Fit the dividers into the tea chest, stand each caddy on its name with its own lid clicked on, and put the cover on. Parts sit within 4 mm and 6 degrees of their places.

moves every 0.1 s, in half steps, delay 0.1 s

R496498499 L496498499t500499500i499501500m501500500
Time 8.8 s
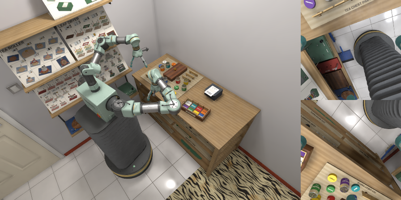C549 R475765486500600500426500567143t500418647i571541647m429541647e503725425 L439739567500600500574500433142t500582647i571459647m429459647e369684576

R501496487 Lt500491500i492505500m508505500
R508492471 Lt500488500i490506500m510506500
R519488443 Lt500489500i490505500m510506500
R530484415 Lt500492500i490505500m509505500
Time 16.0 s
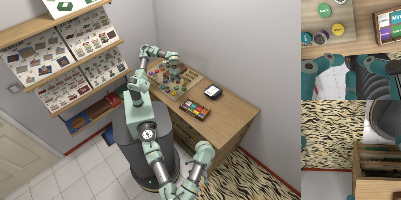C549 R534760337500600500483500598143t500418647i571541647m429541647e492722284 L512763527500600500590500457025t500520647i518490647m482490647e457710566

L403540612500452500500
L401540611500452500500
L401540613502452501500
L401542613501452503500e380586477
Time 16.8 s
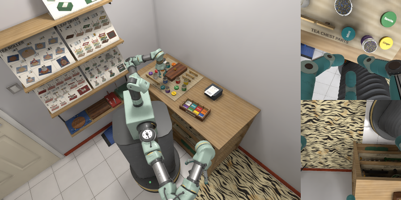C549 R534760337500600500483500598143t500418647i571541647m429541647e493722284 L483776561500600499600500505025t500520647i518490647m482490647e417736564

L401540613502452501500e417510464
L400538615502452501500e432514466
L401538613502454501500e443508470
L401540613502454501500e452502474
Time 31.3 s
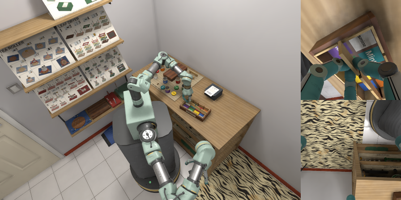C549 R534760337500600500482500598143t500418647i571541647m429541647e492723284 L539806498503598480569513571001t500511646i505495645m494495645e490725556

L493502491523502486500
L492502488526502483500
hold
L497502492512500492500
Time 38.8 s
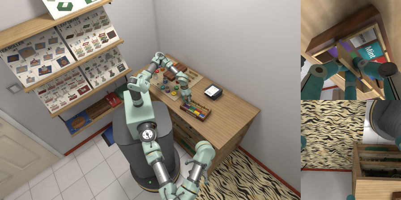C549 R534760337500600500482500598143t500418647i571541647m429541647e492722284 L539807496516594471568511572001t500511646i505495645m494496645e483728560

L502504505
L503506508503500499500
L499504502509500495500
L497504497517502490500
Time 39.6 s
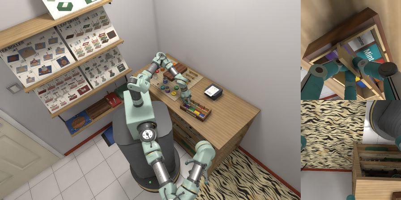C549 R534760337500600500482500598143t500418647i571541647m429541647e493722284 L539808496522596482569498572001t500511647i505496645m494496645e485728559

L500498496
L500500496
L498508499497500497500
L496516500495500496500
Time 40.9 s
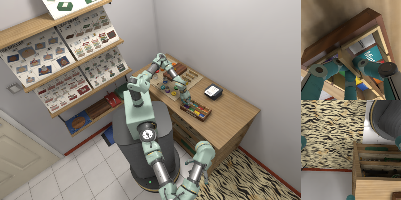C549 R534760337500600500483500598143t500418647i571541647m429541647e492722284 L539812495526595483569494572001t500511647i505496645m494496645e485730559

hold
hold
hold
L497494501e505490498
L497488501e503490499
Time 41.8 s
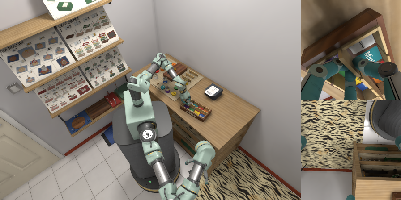C549 R534760337500600500483500598143t500418647i571541647m429541647e492722284 L539812495527595483568493573001t500511647i505496645m494496645e485730559

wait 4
L498496499
hold
hold
Lt500492496i492506495m509506495
Lt500499500i499500500m501500500
Lt500501500i501499500m499499500
Lt500502500i502499500m498499500
Lt500503499i503499499m497499499
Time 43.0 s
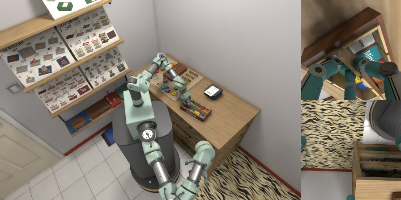C549 R534760337500600500483500598143t500418647i571541647m429541647e492722284 L539811495527595483568493573005t500513647i507494646m493494646e485730559

Lt500508499i508496500m492496500
Lt500511499i511495500m489495500
Lt500507500i510495501
Li510496502m494497501
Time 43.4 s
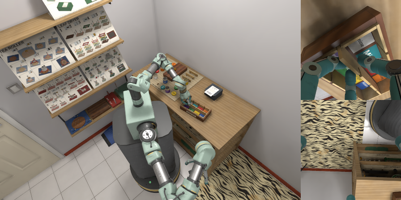C549 R534760337500600500483500598143t500418647i571541647m429541647e492722284 L539811495528595483568493573021t500523646i512492645m485491646e485730559

Li510496502
Lt500499500i510496502
Li509496502
Li508497502
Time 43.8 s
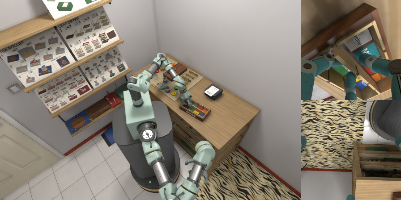C549 R534760337500600500483500598143t500418647i571541647m429541647e492722284 L539811495527595483568493573029t500523647i519489646m481489647e485729559

Li508497502
hold
Li506498502
hold
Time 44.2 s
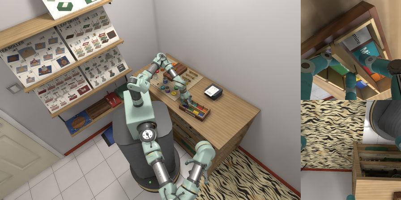C549 R534760337500600500483500598143t500418647i571541647m429541647e492722284 L539811495527595483568493573031t500523647i521488646m481489647e485729559

hold
Li503500501
hold
Li502500501
Li501501500
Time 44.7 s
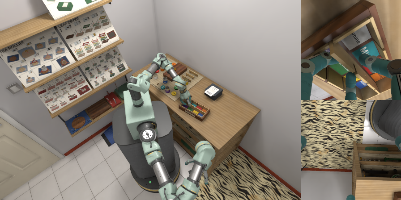C549 R534760337500600500483500598143t500418647i571541647m429541647e492722284 L539811495527595483568493573032t500523647i523487648m481489647e485729559

Li500501500
hold
Li499501500
L498492499501500503500
L501474498505500509500i498500499
L500460500513500516500i498500499
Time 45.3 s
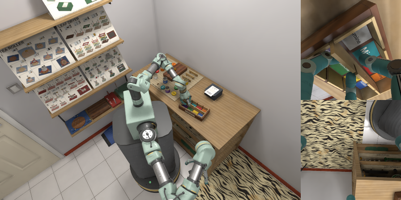C549 R534760337500600500482500598143t500418647i571541647m429541647e492722284 L539811495527595483568494573031t500523647i522488648m481489647e485730559

L495454507519498527500
L487460512523498535500
L481468516523496539500
L480476518520496536500
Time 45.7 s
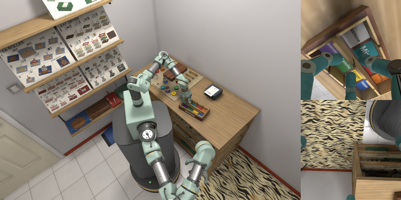C549 R534760337500600500483500598143t500418647i571541647m429541647e492722284 L538805496514599492568496573030t500523647i520488647m481489647e491724556

L484484513514498525500
hold
hold
hold
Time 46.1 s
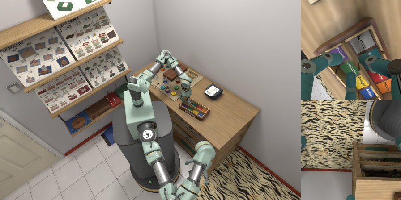C549 R534760337500600500482500598143t500418647i571541647m429541647e492722284 L536803498501600499568500574030t500523647i520488647m481489647e496719552

hold
Lt500498500i498501500m502501500
Lt500495500i495502500m504503500
Li496502500m505503500
Lt500495500i495503500m505503500
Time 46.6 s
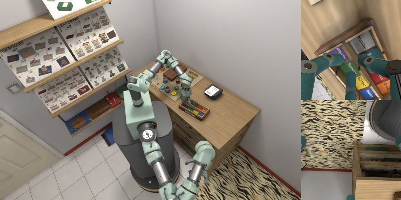C549 R534760337500600500483500598143t500418647i571541647m429541647e492722284 L536803498500600500568500574024t500520647i518489647m483490647e496719552

Lt500495500i496503500m505503500
Lt500495500i496503500m505503500
Lt500495500i495503500m505503500
Lt500495500i495503500m505503500
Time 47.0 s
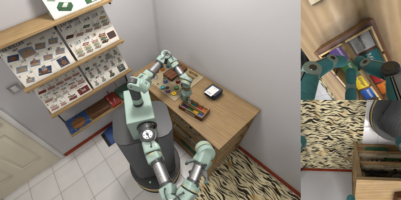C549 R534760337500600500483500598143t500418647i571541647m429541647e492722284 L536803498500600500568500574012t500514647i513493647m489494647e496719552

Lt500495500i495503500m505503500
Lt500495500i495503500m505503500
L497500501t500495500i495503499m505502499
L497504501t500499500i498501499m503502499
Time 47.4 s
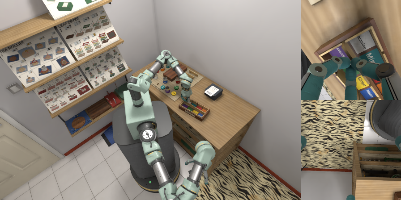C549 R534760337500600500483500598143t500418647i571541647m429541647e492722284 L536803498500600500568500574001t500508647i508496647m493496648e496719552

L497512501t500495498i494503497m507504496
L497520501
L497524501
L497524501i494503497
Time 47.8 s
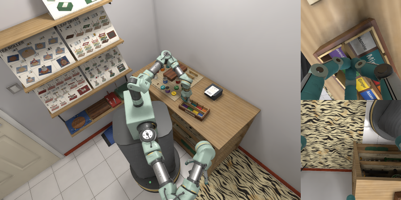C549 R534760337500600500483500598143t500418647i571541647m429541647e492722284 L536805498500600500568500574000t500507647i507496647m494496647e497720552

L497524501502500501500
L498522499
L498522499
L498516499
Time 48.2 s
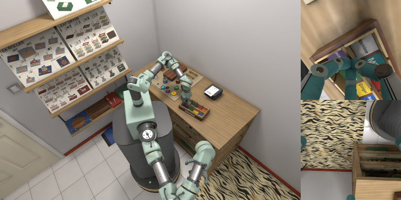C549 R534760337500600500483500598143t500418647i571541647m429541647e492722284 L536809498500600500568500573000t500507647i507496647m494496647e498722551

Lt500496498
L497500503m506503497e503494497
L499486504i495502497
L499472504t500496497
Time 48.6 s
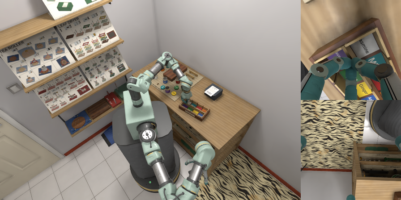C549 R534760337500600500483500598143t500418647i571541647m429541647e492722284 L536809498500600501568499573000t500508647i507497647m494497647e498723551

L499460504m506502497
L497462501t500497498
L496474500
hold
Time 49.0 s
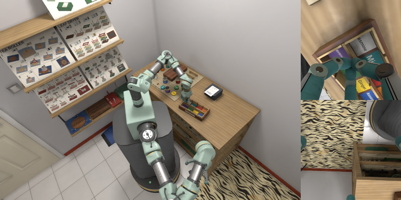C549 R534760337500600500482500598143t500418647i571541647m429541647e493723284 L536805498500600501568500574000t500508646i507496647m494496647e497719551

hold
hold
Lm505503497
hold
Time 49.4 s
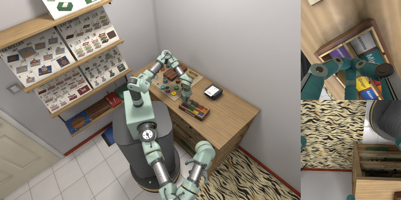C549 R534760337500600500483500598143t500418647i571541647m429541647e492723284 L536804498500600501568500574000t500508647i507496647m494496647e497719551

L496496509500498500500t500498498i496502498m504502497
L491496529500496500500t500503499i501499499m499499499
L485494559500494500500t500510500i508495500m491494500
L479492591498492499500t500513500i511494500m488492500
L474490619498490499500
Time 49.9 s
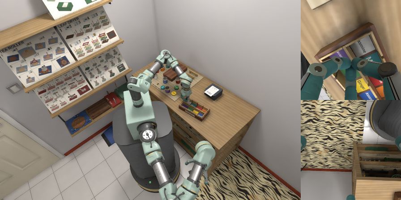C549 R534760337500600500482500598143t500418647i571541647m429541647e492723284 L535804501500600501567500574004t500512646i509495646m492495646e495719553

L470490634500488500500t500505500
L468490643500486500500i502498500m497499500e397498547
L467490646500486500500m499500500e400498539
L467488646500486500500t500499500m500501500
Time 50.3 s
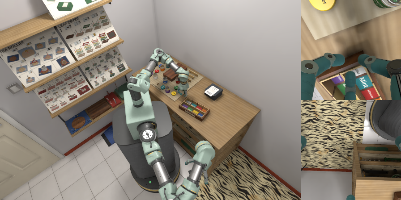C549 R534760337500600500483500598143t500418647i571541647m429541647e492723284 L531803520500600500562500578026t500522646i518490646m482489647e479719561

L467488646500486500500
L467488646500486500500
L465490645500486500500
L465490645500486500500
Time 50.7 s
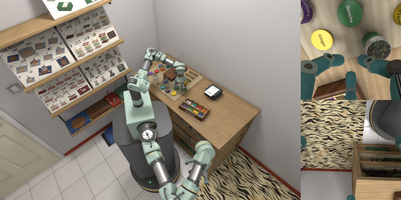C549 R534760337500600500483500598143t500418647i571541647m429541647e493723284 L527801542500600499556501583025t500521646i518490646m482490647e464719566

L467490646502486501500
L468488643502488501500
L470488639502488501500
L471488626500488500500
